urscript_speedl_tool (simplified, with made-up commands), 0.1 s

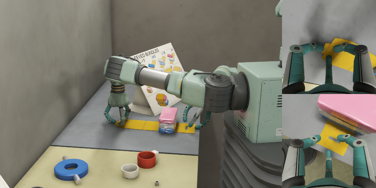R 209 644 1517, -54 83 -14, 18 28 94, 50, tips 0 -33 146, 29 17 146, -29 16 146. L -102 671 1587, 1 100 -1, 65 0 76, 28, tips 0 21 133, 20 -11 134, -19 -11 132. Base. Camera 674, 0 32 95, 100 1 0

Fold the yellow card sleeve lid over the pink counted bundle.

right: speedl(in_tool([0.000, 0.000, 0.000, 0.00, 0.00, 0.00]), a=5)
right: rq_move(160)
right: set_thumb([0.000, 0.000, 0.000])
right: set_index([0.000, 0.000, 0.000])
right: set_middle([0.000, 0.000, 0.000])
left: speedl(in_tool([-0.009, 0.001, -0.004, 0.23, 0.40, 0.00]), a=5)
left: rq_move(207)
left: set_thumb([0.000, 0.000, 0.000])
left: set_index([0.000, 0.000, 0.000])
left: set_middle([0.000, 0.000, 0.000])
set_base([0.000, 0.000, 0.00])
